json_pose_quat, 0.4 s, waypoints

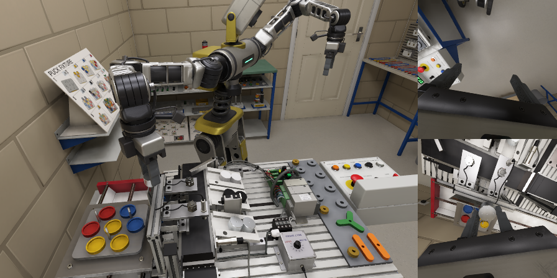R 164 -667 1123, 0 1 -100, 94 -35 0, 37. L 396 244 1161, 0 0 -100, 0 100 0, 110. Base. Camera 520 -954 1485, -47 71 -53, 85 53 -4
{"right": {"position": [0.164, -0.667, 1.123], "rotation": [0.002, -0.821, -0.570, -0.003], "gripper": 0.037}, "left": {"position": [0.396, 0.244, 1.161], "rotation": [0.000, 0.000, -1.000, 0.000], "gripper": 0.110}, "base": [0.000, 0.000, 0.000]}

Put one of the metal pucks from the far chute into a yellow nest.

{"right": {"position": [0.080, -0.720, 1.102], "rotation": [0.000, -0.753, -0.658, -0.001], "gripper": 0.028}, "left": {"position": [0.396, 0.244, 1.162]}}
